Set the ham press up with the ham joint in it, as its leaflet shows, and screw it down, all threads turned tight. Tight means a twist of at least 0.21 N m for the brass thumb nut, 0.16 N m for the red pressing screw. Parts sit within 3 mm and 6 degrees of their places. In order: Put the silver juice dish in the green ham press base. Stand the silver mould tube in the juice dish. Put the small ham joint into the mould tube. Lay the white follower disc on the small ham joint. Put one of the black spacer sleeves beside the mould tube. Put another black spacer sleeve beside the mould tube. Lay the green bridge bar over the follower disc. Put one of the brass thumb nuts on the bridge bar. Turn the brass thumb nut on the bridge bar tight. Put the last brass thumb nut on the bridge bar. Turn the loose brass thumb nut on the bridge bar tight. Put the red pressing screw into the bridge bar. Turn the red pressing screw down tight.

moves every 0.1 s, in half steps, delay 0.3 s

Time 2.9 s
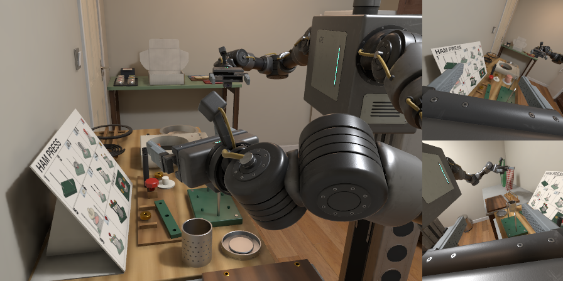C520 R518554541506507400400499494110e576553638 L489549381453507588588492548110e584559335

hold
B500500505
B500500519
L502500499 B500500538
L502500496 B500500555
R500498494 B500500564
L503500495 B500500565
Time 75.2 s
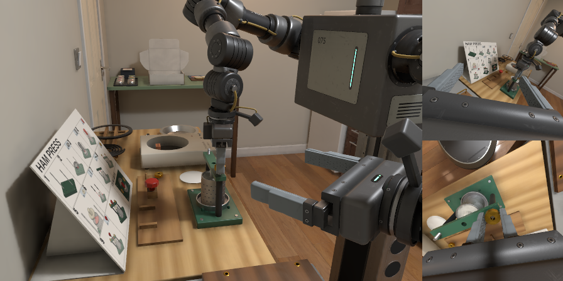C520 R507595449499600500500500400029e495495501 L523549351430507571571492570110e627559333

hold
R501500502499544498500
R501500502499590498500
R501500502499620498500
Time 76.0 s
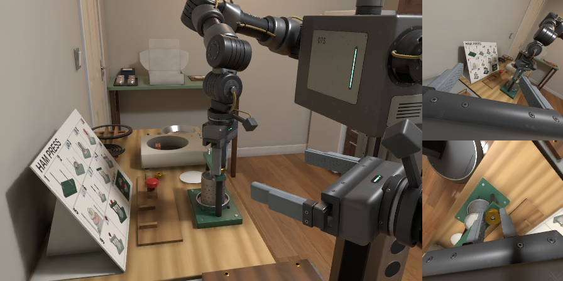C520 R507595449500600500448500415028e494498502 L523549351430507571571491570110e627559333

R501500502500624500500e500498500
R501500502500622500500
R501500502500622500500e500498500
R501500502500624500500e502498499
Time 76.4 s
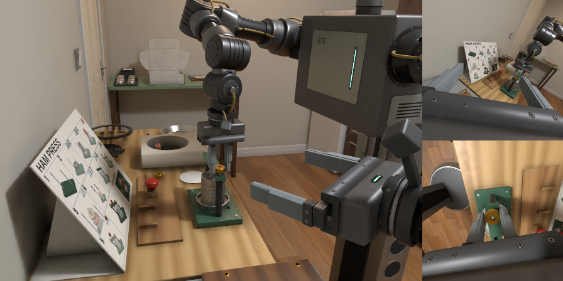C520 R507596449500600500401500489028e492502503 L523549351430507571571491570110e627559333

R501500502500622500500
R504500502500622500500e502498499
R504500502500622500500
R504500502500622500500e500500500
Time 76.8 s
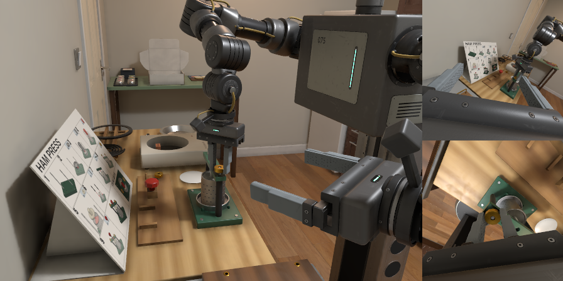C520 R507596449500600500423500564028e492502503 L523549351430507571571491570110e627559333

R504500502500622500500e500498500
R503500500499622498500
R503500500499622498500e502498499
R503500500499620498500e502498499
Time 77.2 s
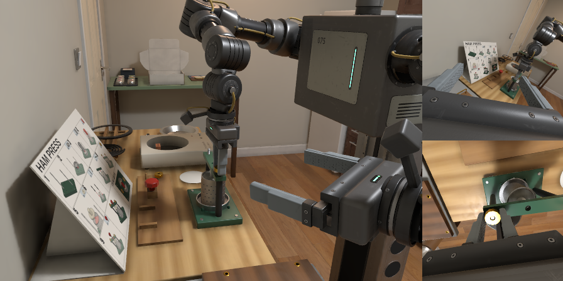C520 R506596449500600500493500600028e492502503 L523549351430507571571491570110e627559333

R503500500500622500500
R503500500500622500500e500500500
R503500500499624498500e500500500
R503498500499622498500e500502500
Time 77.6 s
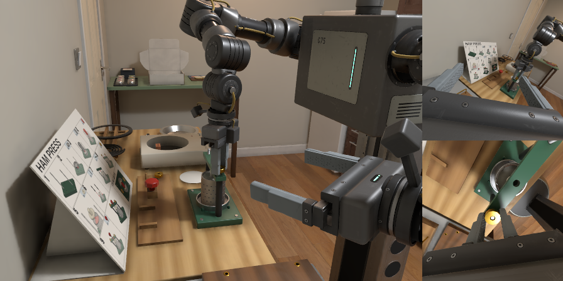C520 R507596449500600500559500581028e492502503 L523549351430507571571491570110e627559333

R503498500499622498500e500500500
R503498500499620498500
R502498499500614500500e497510503
R502498499500576500500
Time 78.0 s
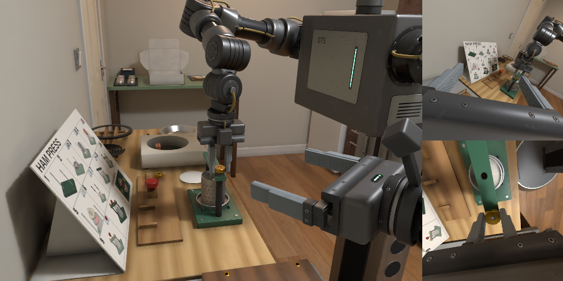C520 R507596449500600500600500503028e492502503 L523549351430507571571491570110e627559333

hold
R502498499498508501500
hold
hold
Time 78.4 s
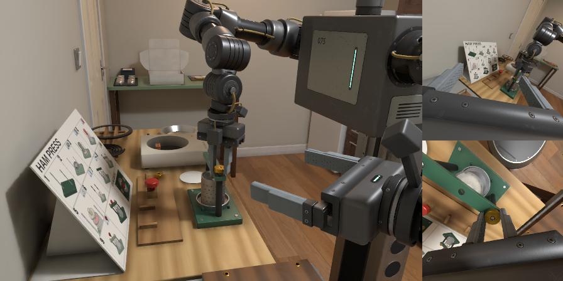C520 R507596449500600500588500452028e492504503 L523549351430507571571491570110e627559333

hold
R502498499500498500510
R502498499499498498509
hold
R501500502500500500500
R500500503500476500500
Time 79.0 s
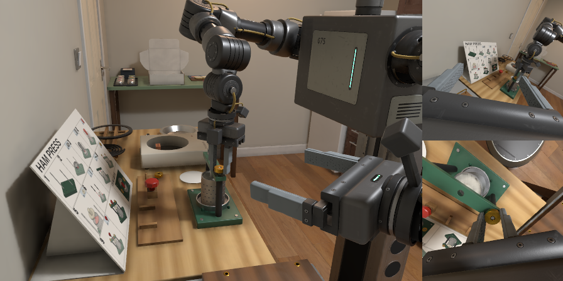C520 R507596449500600500587500451028e492504503 L523549351430507571571492570110e627559333

R498500501500434500500
R498500501500396500500e508476493
R500500500501380502500
R500500500500378503500
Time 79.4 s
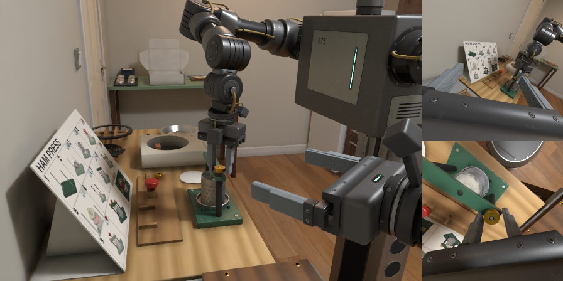C520 R507596449500600500591500460037e492504504 L523549351430507571571492570110e627559333

R500500500498378501500
R500498500500378500500e510470496
R500498503500378500500
R500498500500378500500
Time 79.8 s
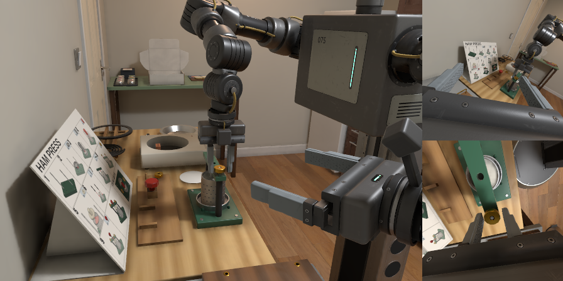C520 R507596449499600500594501535037e493499502 L523549351430507571571492570110e627559333

R500500500500378500500e513474491
R500500500500376500500
R501500502500378500500
R501500502500380500500e516474488
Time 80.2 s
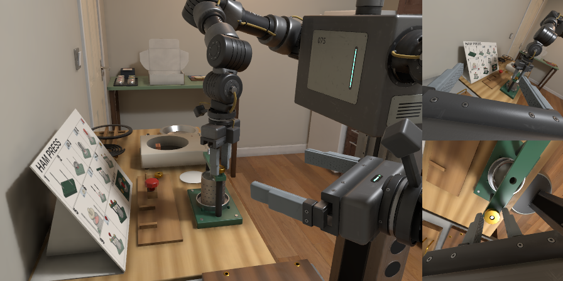C520 R507596449500600500540500592037e496494501 L523549351430507571571492570110e627559333

R500500500498380501500
R498498501498378501500
R500498500500378500500e506492495
R500500500500378500500
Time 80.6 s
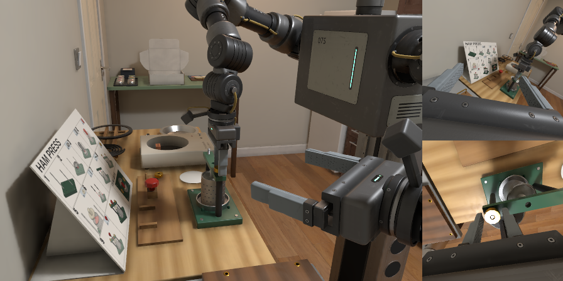C520 R507596449500600500471500596037e498490499 L523549351430507571571492570110e627559333

R500500500500378500500e500500500
R498500501498380501500
R500500500500380500500e497504503
R500500503501378502500
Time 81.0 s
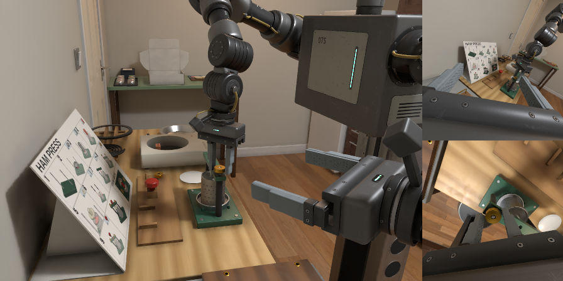C520 R507596449500600500407500536037e500487498 L523549351430507571571492570110e627559333

R501500502500376500500e498502501
R498498501500378500500e498500501
R502500499500378500500e495506504
R500500500500378500500e498502501
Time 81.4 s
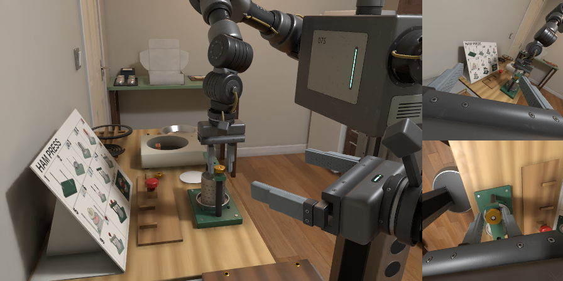C520 R507596449500600500406500467037e500487498 L523549351430507571571492570110e627559333

R501500502500378500500
R500498500500402500500
R500500500500446500500
R500500500500482500500
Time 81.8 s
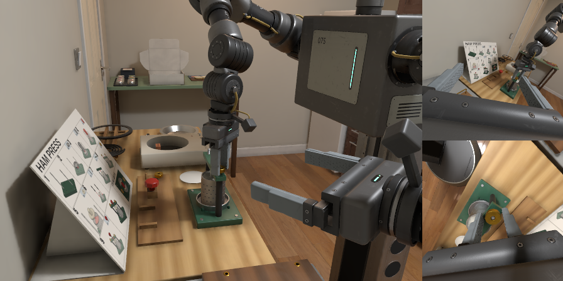C520 R507596449500600500468500405037e500487498 L523549351430507571571491570110e627559333

hold
hold
R501500502500500500483
hold
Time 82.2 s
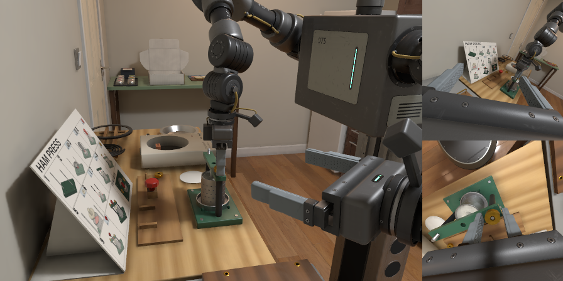C520 R507596449500600500502500400037e501485497 L523549351430507571571492570110e627559333

hold
R500500500
hold
hold
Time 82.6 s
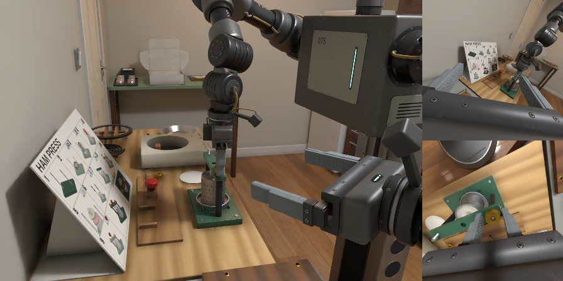C520 R507596449500600500502500400037e501485497 L523549351430507571571492570110e627559333

R500500500500508500500
R500500500500544500500
R500500500500586500500
R498500501500614500500
R498500501500620500500
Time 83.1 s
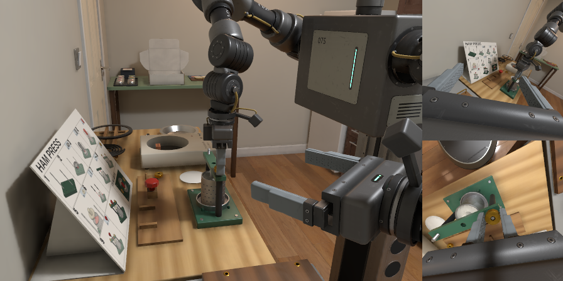C520 R507596449500600500499500400029e501486497 L523549351430507571571492570110e627559333

R500500503500620500500
R500500503500620500500
R500500503500620500500
R500500503500620500500e488522508
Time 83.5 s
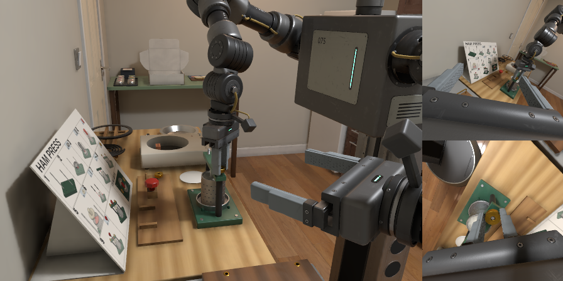C520 R507596449500600500441500420029e498490499 L523549351430507571571491570110e627559333

R501500504500620500500
R503500503500620500500
R503500503500620500500
R503500503499620498500
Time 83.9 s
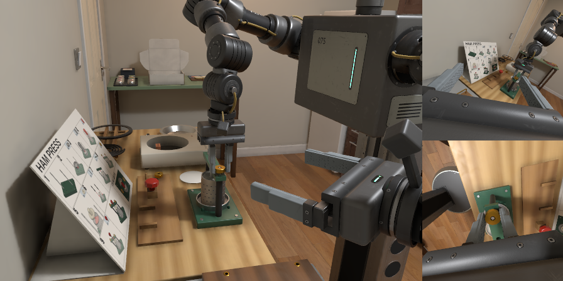C520 R507596449500600500400500496029e495496501 L523549351430507571571492570110e627559333

R503500503499618498500e491522508
R504500502500620500500
R504500502500620500500e496518501
R504500502499620498500e498504501
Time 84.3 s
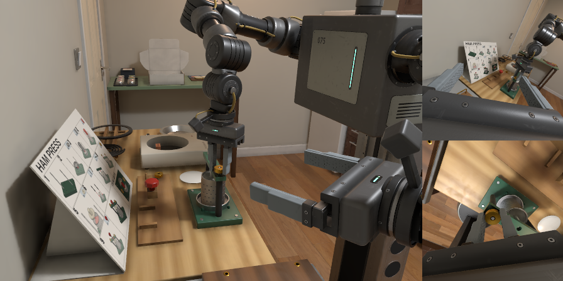C520 R506596449500600500421500561029e493500502 L523549351430507571571491570110e627559333

R504500502499620498500
R506500500499620498500e502496499
R506500500499620498500e502498499
R506500500499620498500
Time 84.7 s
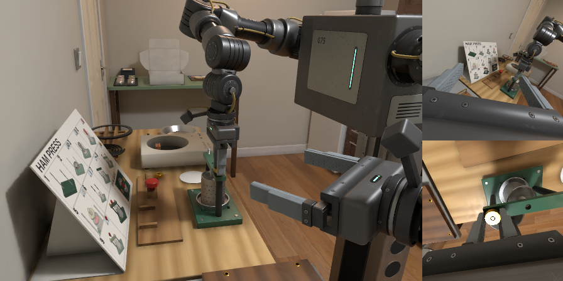C520 R506596449499600500498500600029e492502503 L523549351430507571571491570110e627559333

R504500499499620498500e500500500
R504500499499620498500e500500500
R504500499499620498500e500500500
R503500497499620498500e500500500
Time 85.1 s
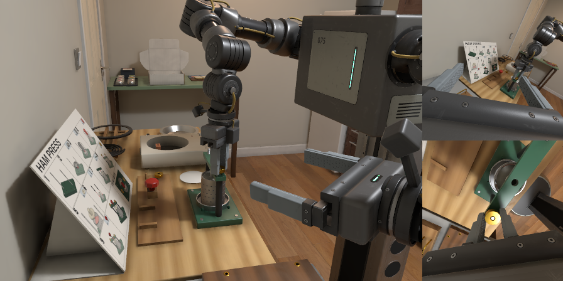C520 R506596449499600500570500572029e492503503 L523549351430507571571491570110e627559333

R503500497499620498500
R503500497497614500500e497510503
R503500497497578500500
hold
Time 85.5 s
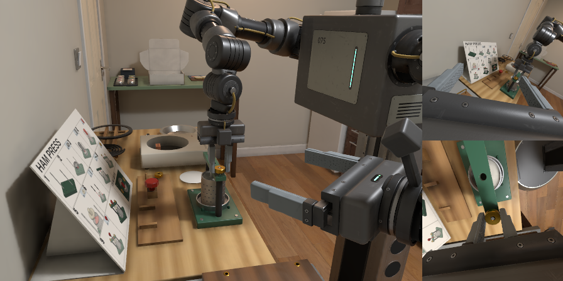C520 R507596449500600500600500501029e492503503 L523549351430507571571492570110e627559333

hold
hold
R502500499500500500510
R502500499500500500508
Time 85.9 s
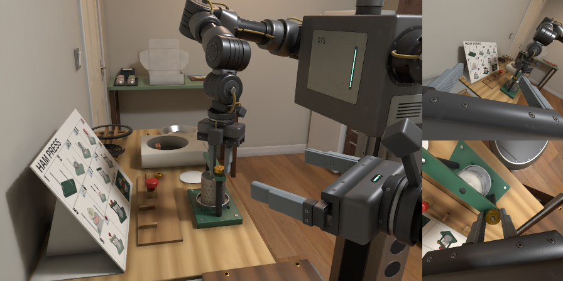C520 R507596449500600500591500458029e492504503 L523549351430507571571492570110e627559333

hold
hold
R500500500499492498500
R500500500499454498500
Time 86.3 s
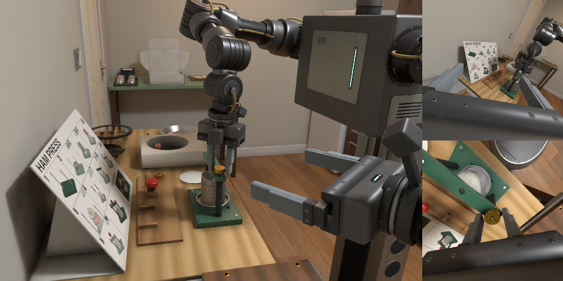C520 R507596449499600500590501457037e492504503 L523549351430507571571492570110e627559333

R500500500500412500500
R500500500500386500500
R500500500501378502500e509470495
R500500500500378500500
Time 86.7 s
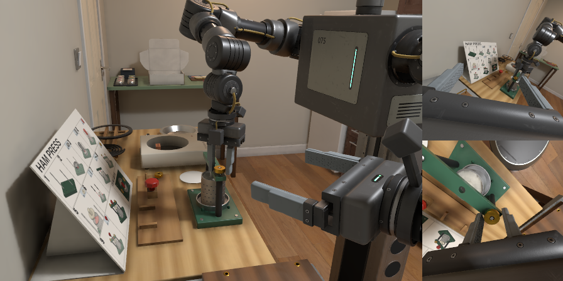C520 R507596449500600500597500474037e492503503 L523549351430507571571492570110e627559333

R500498500498378501500
R501500502500380500500e510472494
R498498501500380500500
R498500501500380500500
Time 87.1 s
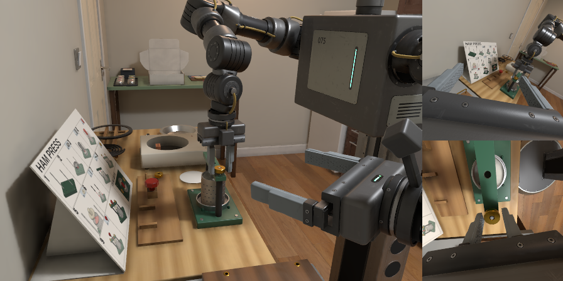C520 R507596449500600500586500551037e494498502 L523549351430507571571492570110e627559333

R500500500500378500500
R501500502498378501500e516472488
R500498500498378501500
R498498501498378501500
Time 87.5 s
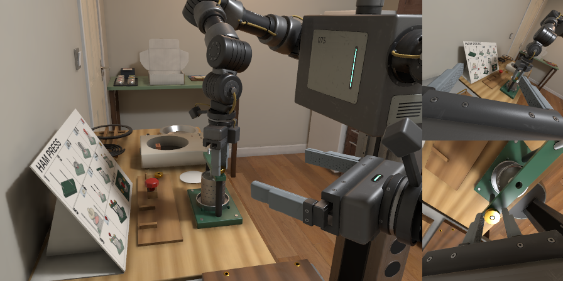C520 R507596449500600500523500597037e496493500 L523549351430507571571492570110e627559333

R500500500500380500500
R501500502500378500500
R500500500500378500500e508492493
R500498500500378500500e500500500
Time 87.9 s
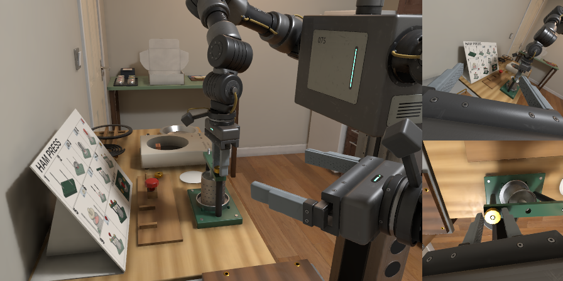C520 R507596449500600499454500589037e498489499 L523549351430507571571492570110e627559333

R500500500500378500500e498504501
R498500501498380501500
R500500503498380501500e500500500
R501498502501378502500e500500500
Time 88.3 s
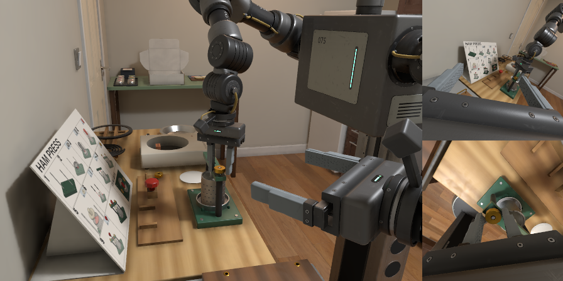C520 R507596449500600500402500519037e500487498 L523549351430507571571492570110e627559333

R502500499500376500500e496508501
R500502500500378500500
R498500501500378500500e498502501
R500500503501378502500
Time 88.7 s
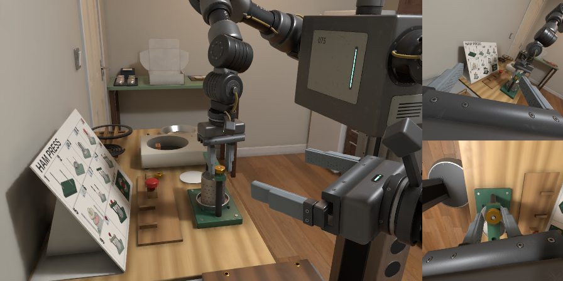C520 R507596449500600500413500451037e500487498 L523549351430507571571492570110e627559333

R500498500500386500500
R500500500500422500500
hold
R501500502500492500500
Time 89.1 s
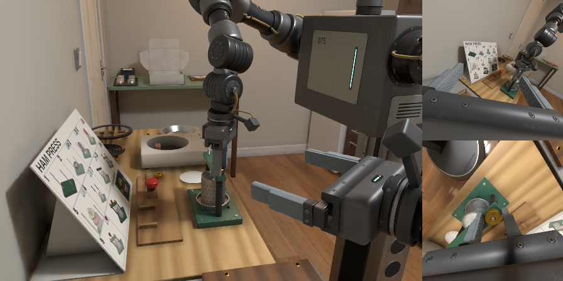C520 R507596449500600500475500403037e500487498 L523549351430507571571491570110e627559333

hold
hold
R500500500500500500484
hold
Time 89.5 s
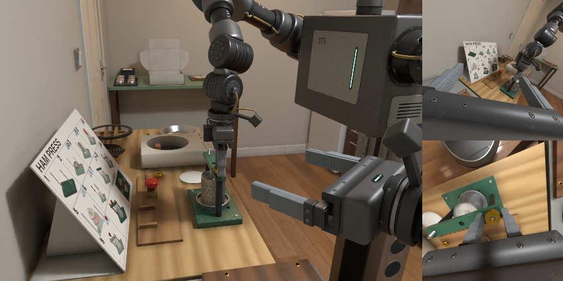C520 R507596449500600500509500400037e501485497 L523549351430507571571492570110e627559333

hold
hold
R500500500500526500500
R500500500500568500500
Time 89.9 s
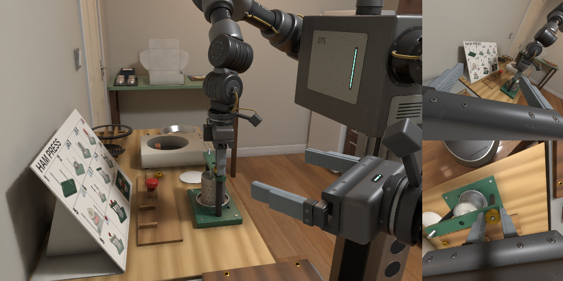C520 R507596449500600500509500400029e501485497 L523549351430507571571492570110e627559333

R500500500500604500500
R500500500500620500500
R501500502499620498500
R501500502499620498500
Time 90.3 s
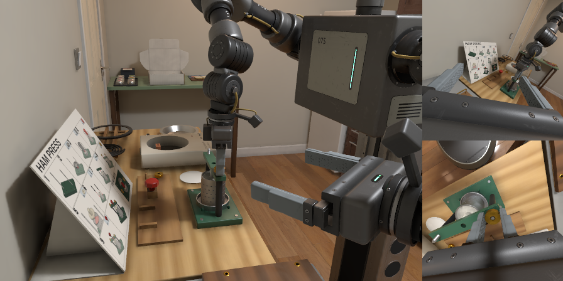C520 R507596449500600500492500400029e500486497 L523549351430507571571492570110e627559333

R501500502499620498500
R501500502500622500500
R501500502500622500500e488524508
R501500502500620500500
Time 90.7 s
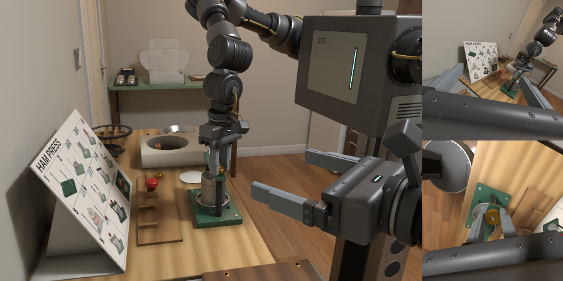C520 R507596449500600500423500436029e497492500 L523549351430507571571491570110e627559333

R503500503499620498500
R503500503499624498500
R503500503499622498500
R503500503502622499500e493522504
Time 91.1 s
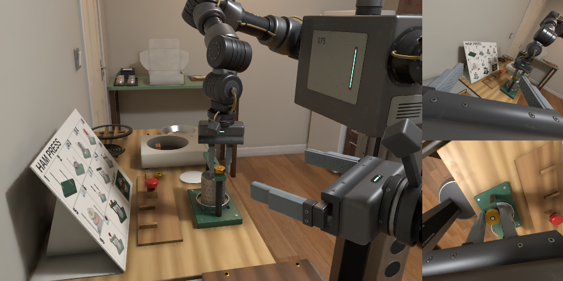C520 R507596449499600500401499510029e494497501 L523549351430507571571491570110e627559333

R504500502500622497500
R504500502499620498500e500500500
R504500502499620498500
R504500502499620498500e502498499
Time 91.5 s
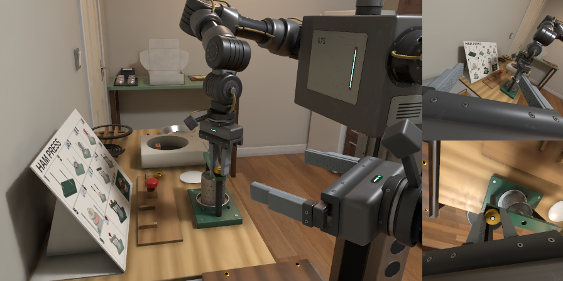C520 R506596449499600500439500579029e492502503 L523549351430507571571491570110e627559333

R504500502499622498500e502498499
R503500500499622498500
R504500499499620498500e500498500
R504500499499622498500e500500500
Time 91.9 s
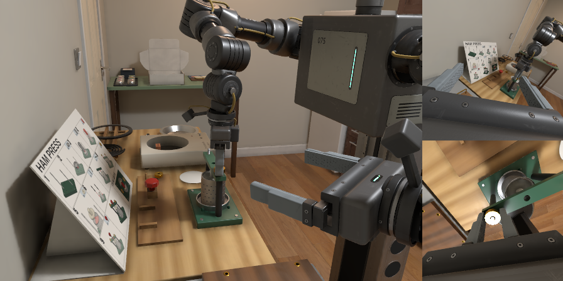C520 R506596449499600500524500597029e492502503 L523549351430507571571491570110e627559333

R504502499499622498500
R504502499499620498500e500500500
R503502500499622498500
R502502499499622498500e498504501
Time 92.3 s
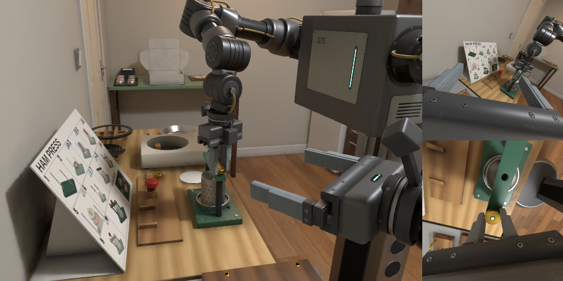C520 R507596449499600500587501550029e492503503 L523549351430507571571492570110e627559333

R502500499499598498500e498504501
R502500499499554498500
R502500499499518498500
hold
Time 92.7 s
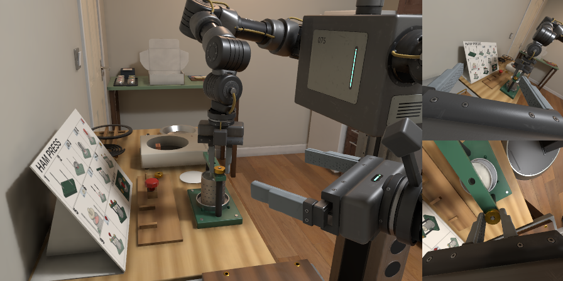C520 R507596449499600500598501482029e492503503 L523549351430507571571492570110e627559333

hold
R502500499500500500510
R502500499500500500508
hold
